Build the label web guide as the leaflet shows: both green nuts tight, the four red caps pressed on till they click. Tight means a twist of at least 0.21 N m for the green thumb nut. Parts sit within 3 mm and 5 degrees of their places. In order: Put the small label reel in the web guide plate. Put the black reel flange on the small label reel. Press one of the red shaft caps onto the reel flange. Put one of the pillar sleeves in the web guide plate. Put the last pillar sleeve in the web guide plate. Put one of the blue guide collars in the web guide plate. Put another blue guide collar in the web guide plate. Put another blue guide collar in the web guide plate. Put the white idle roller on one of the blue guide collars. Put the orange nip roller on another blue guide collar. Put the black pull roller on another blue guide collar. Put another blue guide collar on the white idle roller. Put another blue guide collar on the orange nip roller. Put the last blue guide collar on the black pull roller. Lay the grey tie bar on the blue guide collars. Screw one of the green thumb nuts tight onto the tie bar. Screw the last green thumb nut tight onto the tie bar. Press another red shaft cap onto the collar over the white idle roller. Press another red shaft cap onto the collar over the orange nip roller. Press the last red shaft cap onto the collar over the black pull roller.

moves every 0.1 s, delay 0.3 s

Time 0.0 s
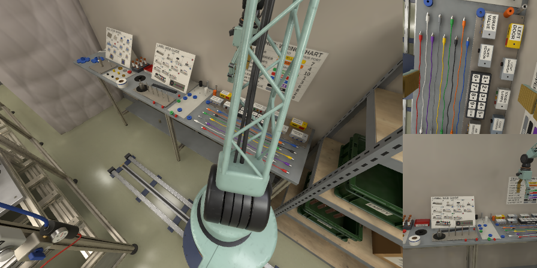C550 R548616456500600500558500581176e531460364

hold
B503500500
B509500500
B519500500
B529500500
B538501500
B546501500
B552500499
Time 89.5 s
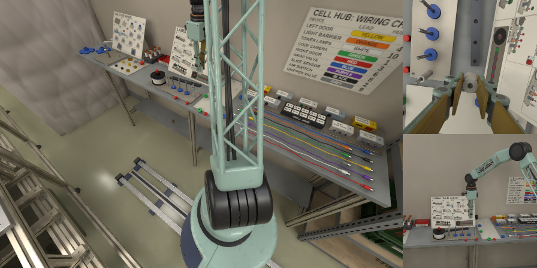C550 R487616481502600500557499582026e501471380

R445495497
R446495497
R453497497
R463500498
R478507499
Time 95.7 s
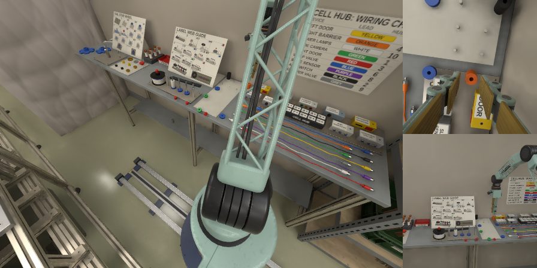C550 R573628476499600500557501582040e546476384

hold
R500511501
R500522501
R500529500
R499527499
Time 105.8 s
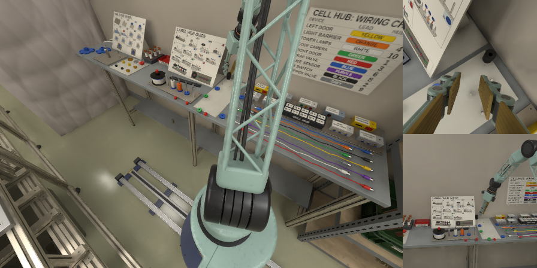C550 R541627490490594533597502524038e533468376

R499500514
R498500505503501499500
hold
hold
hold
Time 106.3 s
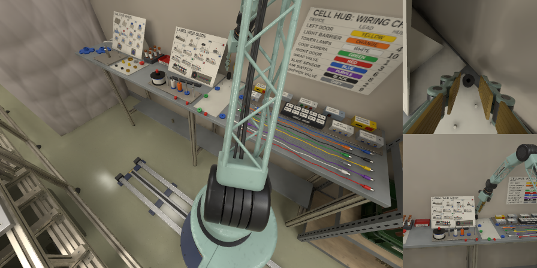C550 R545629507496591541600500509038e534474385

R499510500
R499520499
R500526500
R500523499
R500518500
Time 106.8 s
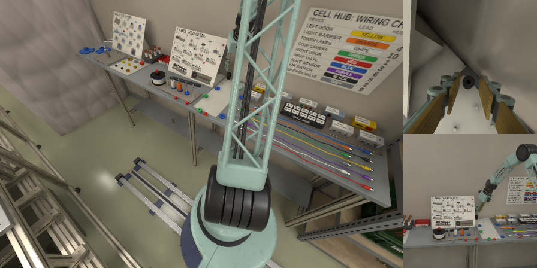C550 R545631507496591542600500509038e534476386

R500513500
R500506500
hold
hold
R500500500500500500478
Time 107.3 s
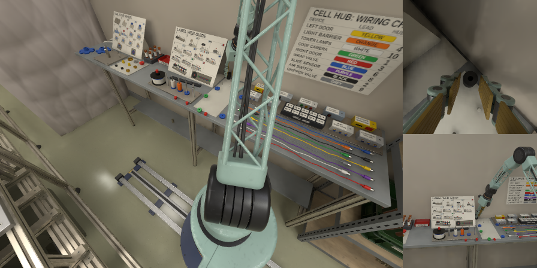C550 R545641507496591542600500509038e534479391

hold
hold
hold
hold
hold
R500494500
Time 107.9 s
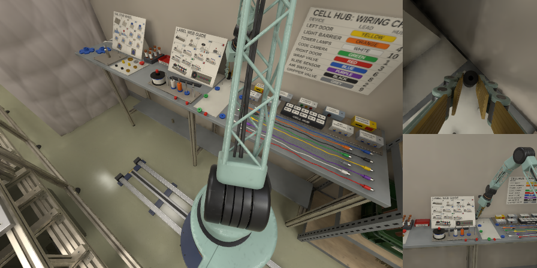C550 R545641507496591542600500509027e534479391

R500483500
R500472499
R499466497
R495468490500497500500
R491473478499492500500
R484481467500488500500
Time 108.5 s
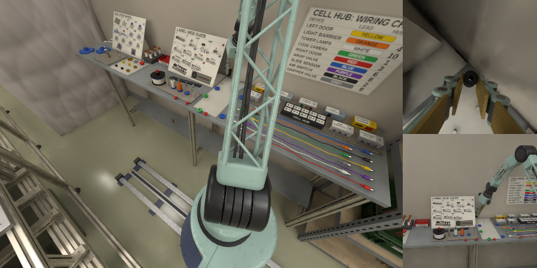C550 R545632506496590543600500509027e533475385

R476487459499486501500
R467489458499485501500
R460491463498484501500
R453492470498483501500
R448492475498483501500
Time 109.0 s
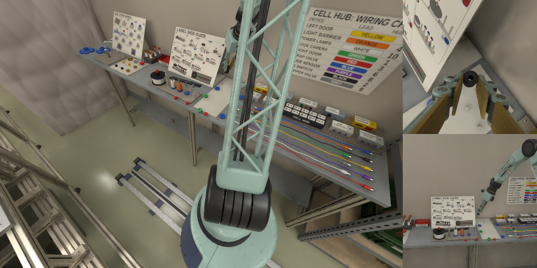C550 R535621489489590542596498528027e530463370

R447491477498483501500
R447491477498483501500
R447492477498483502500
R447492477498483502500
R447492478499483502500
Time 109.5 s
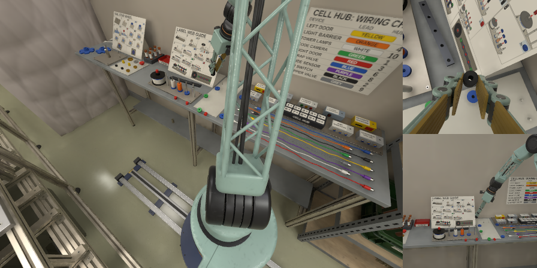C550 R509616475479591536584498555027e521457360

R447491478499483502500
R451493480499485502500
R459495482499487502500
R471501487499490502500
R482510493499494502500
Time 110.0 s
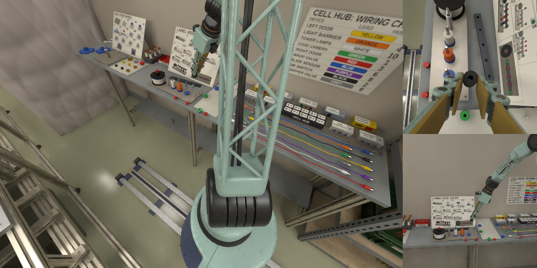C550 R482612463470591528565498576027e513454354

R492513498
R497508500
hold
R500500500
hold
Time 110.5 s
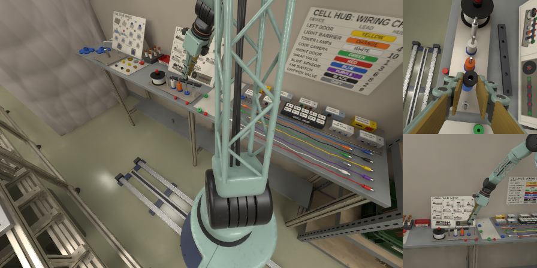C550 R474615460466591524558500582027e510455356

R500502500
R500505500
R500508500
R500508499
R500511499
R500517500
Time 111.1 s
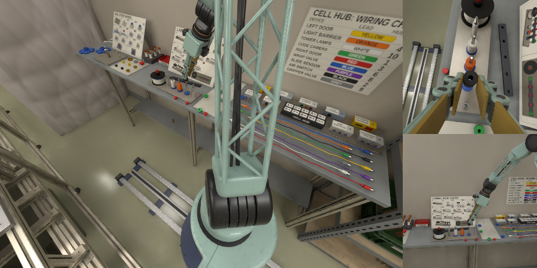C550 R474617460466591524558500582027e510456357

R500524501
R500528500
R500529500
R500529500
R500523500
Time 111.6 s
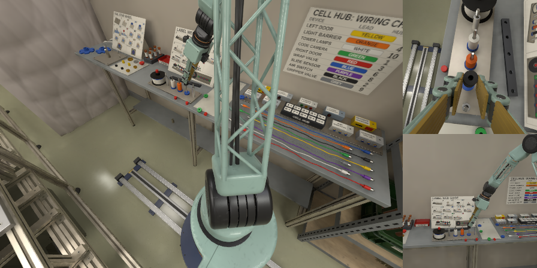C550 R474624459465591524558500582027e510458362

R500516501
R500508500
hold
R500501500
hold
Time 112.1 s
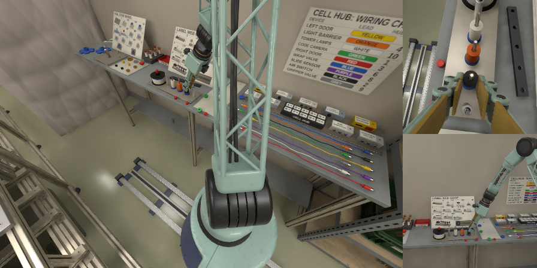C550 R474637460465591525558500582027e509464372

hold
R500500500
hold
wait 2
R500500500500500500525
hold
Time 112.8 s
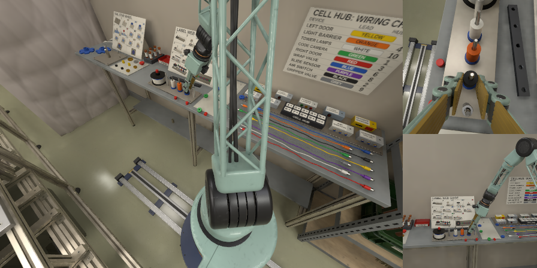C550 R474637459466591525558500582027e509464371

hold
hold
hold
hold
R500496500
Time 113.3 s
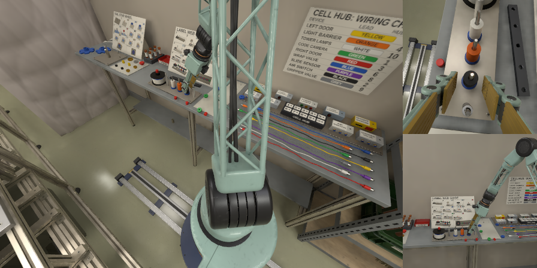C550 R474637459466591525558500582052e509464371

R500485500
R500474500
R501466501
R506465503498499498500
R516469505496499496500
R529478511495500493500
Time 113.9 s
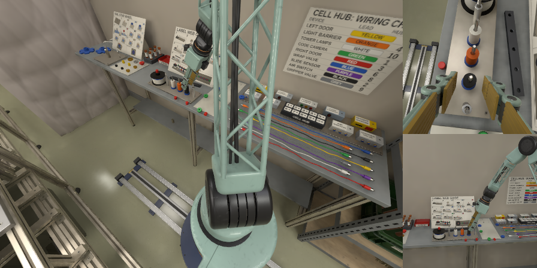C550 R474628460466591525558499582052e509460364

R541489515494500492500
R548499518493500491500
R551510519493500490500
R550518519493500489500
R550522518493500488500
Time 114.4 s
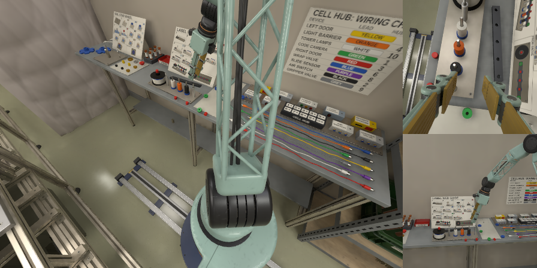C550 R490618465476596517557500582052e514459363

R549523518493500488500
R544521515494501489500
R536520512495501490500
R523521508497500492500
R512519505498500493500
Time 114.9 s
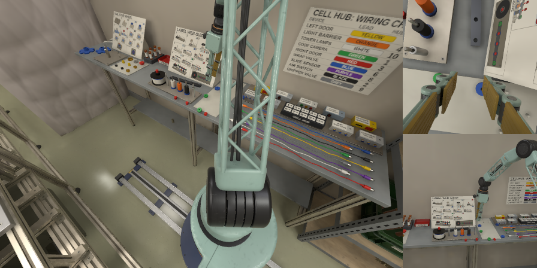C550 R515627475492600504557502582052e519469379

R504512502
R500503500
hold
hold
R500511500
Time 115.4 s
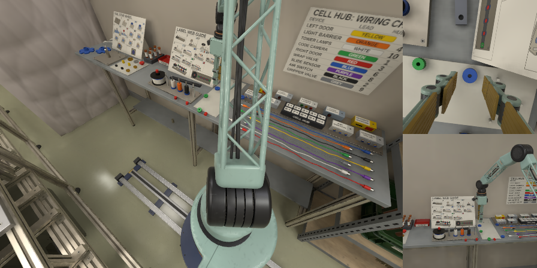C550 R522634477500600500557500582052e519474386

R500521500
R500527500
R500523500
R500518500
R500513500
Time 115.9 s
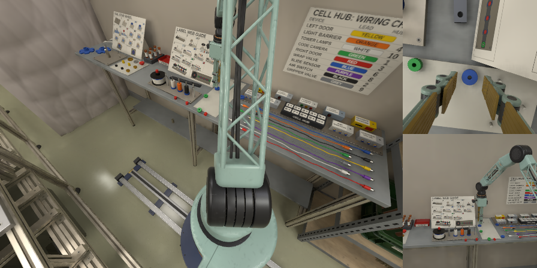C550 R522641477500600500557500582052e519477390

R500506499
hold
hold
hold
R500500500500500500472
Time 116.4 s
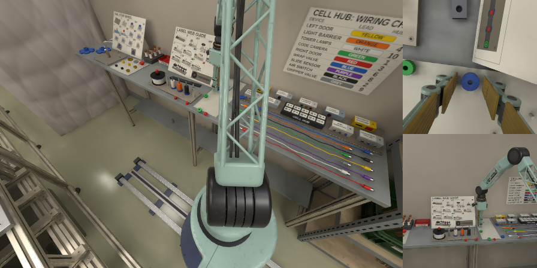C550 R522647477500600500557500582052e519480393

hold
hold
hold
hold
hold
R500494500
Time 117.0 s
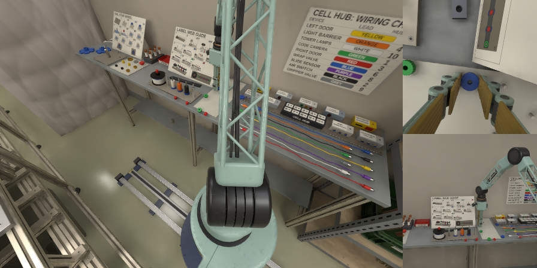C550 R522647477500600500557500582035e519480392

R500484500
R498473500
R494467500
R485468501
R473471501
R461479501
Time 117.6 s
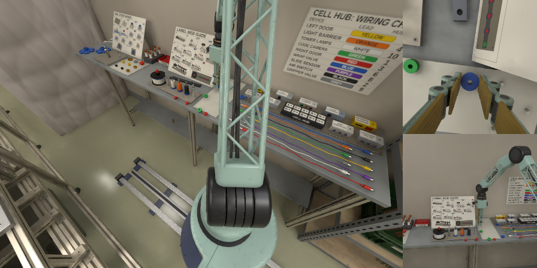C550 R521639477500600501557499582035e518475387

R452485501
R448490501
R447491501
R447490501
R446490501
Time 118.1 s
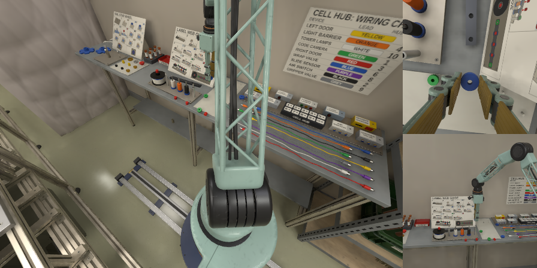C550 R503627477502600500557499582035e507472382

R446491501
R446490501
R446490501
R446490502
R451492501
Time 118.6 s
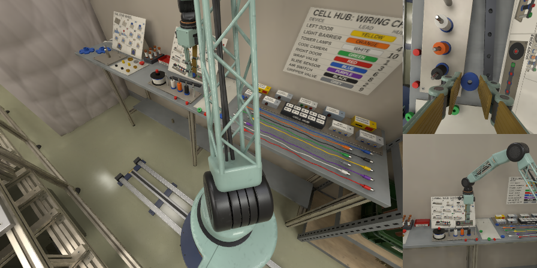C550 R475621477502600500557499582035e493472381

R460494501
R472500501
R484510501
R494513501500500502500
R498508500
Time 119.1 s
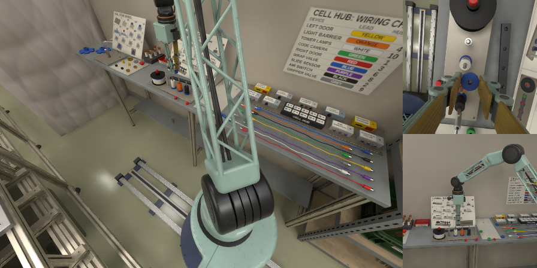C550 R450617478502600500557499582035e482475381

hold
hold
hold
R500503500
R500507500
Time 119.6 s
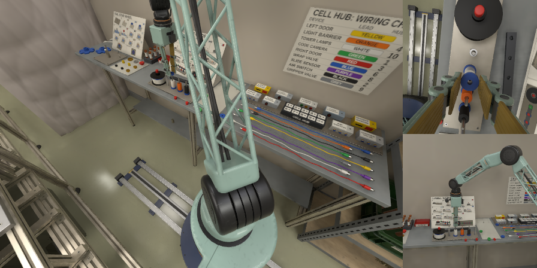C550 R447621478500600500557500582035e481476382

R500509500
R501510500
R501515500
R500521500
R499519500
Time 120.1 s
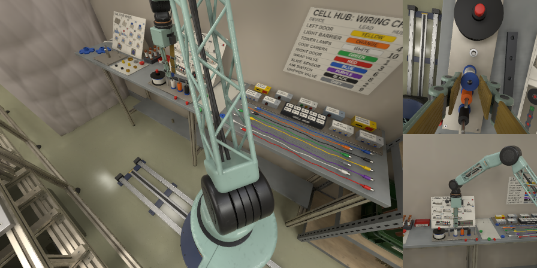C550 R447623478500600500557500582035e481477383

R500512500
R500505500
hold
hold
R500501500500500500517
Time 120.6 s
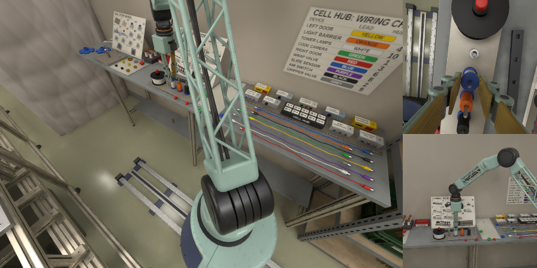C550 R447631478500600500557500582035e480480386

hold
hold
hold
hold
hold
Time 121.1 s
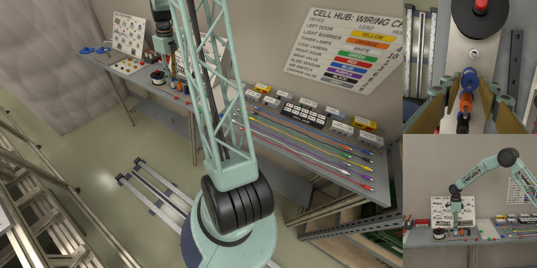C550 R447632478500600500557500582051e480480386

R500498500
R501489499
R502479498
R509474492
R516477486
R526485477
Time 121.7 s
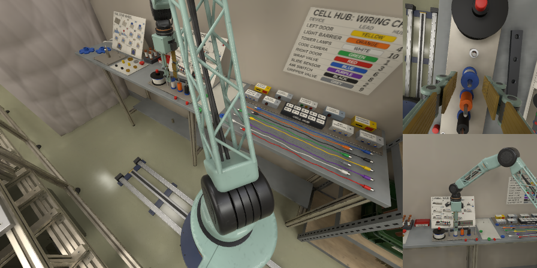C550 R448627478500600500557499582052e481478384

R533492472
R538496468499500500500
R539495466
R541495464
R541496464
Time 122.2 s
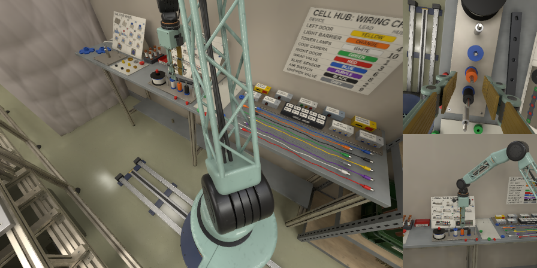C550 R461620466499600501557499582052e490467372

R541497464
R541499464
R541502465
R541505465
R541507465
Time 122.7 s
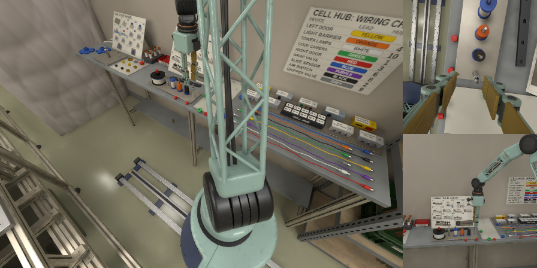C550 R481618449499600502557499582052e499458361

R540509465
R540510465
R540511465
R540511465
R539511467
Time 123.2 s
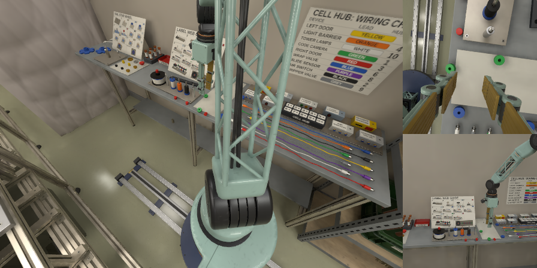C550 R502622430498600501557500582052e510452349

R534514471
R527517477
R517522486
R509522492
R503516498
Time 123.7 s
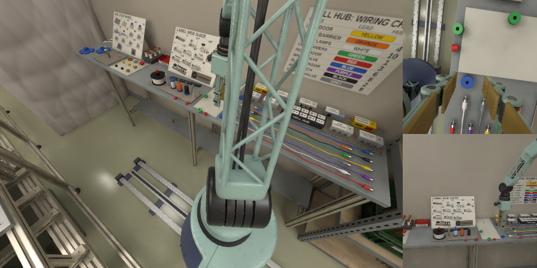C550 R523629413498600501557500582052e520449342

hold
R500500500
hold
R500502500
R500510500
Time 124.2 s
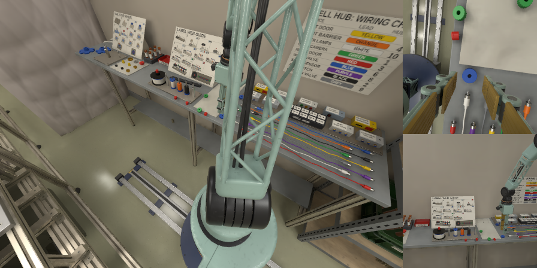C550 R525636411500600500557500582052e521451348

R500519499
R500524500
R500524500
R500519500
R500512499
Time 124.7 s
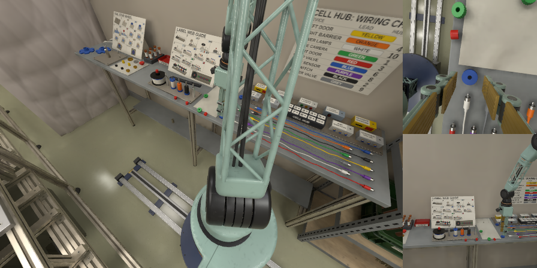C550 R525642411500600500557500582052e521454354

R500505499
hold
hold
hold
R500500500500500500472
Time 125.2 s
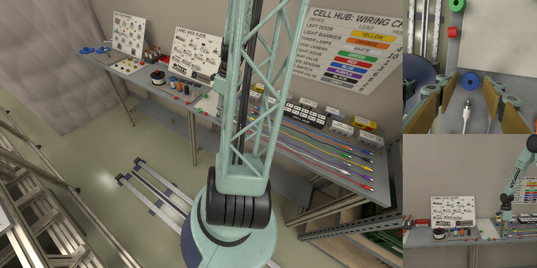C550 R525648410500600500557500582052e522457360

hold
hold
hold
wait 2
R500494500
R500484501
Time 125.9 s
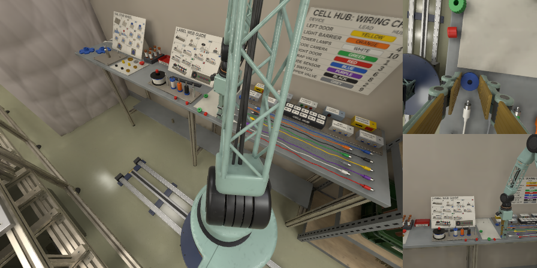C550 R525648410500600500557500582035e522457360

R498473503
R493468506
R485469512
R477475521
R469480528
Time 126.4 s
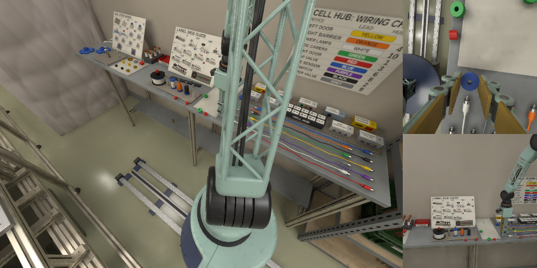C550 R525640411500600501557499582035e521454354

R464482533
R461481535
R460481536
R460483536
R460485536
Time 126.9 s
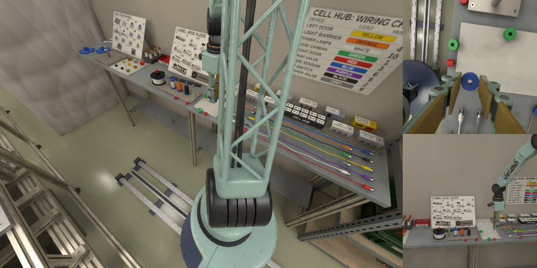C550 R508626426502600499557500582035e512452350

R460488536
R459490537
R458493538
R458496538
R458498539
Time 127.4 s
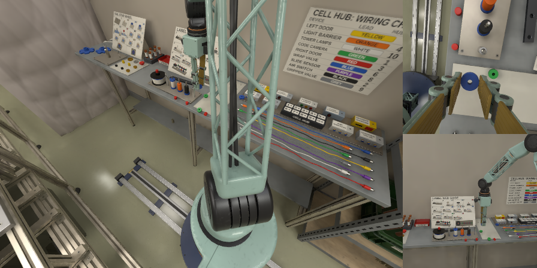C550 R487618444502600499557500582035e503456358

R458499538
R462499535
R468500529
R477505521
R486513512
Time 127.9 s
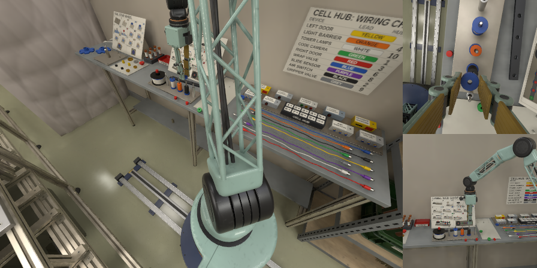C550 R466616463502600498557500582035e492465371

R494515506
hold
hold
hold
hold
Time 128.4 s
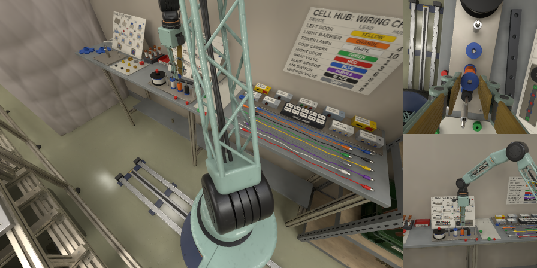C550 R459621470500600500557500582035e488470376

R500504500
R500508500
R500510500
R500510500
R500515500
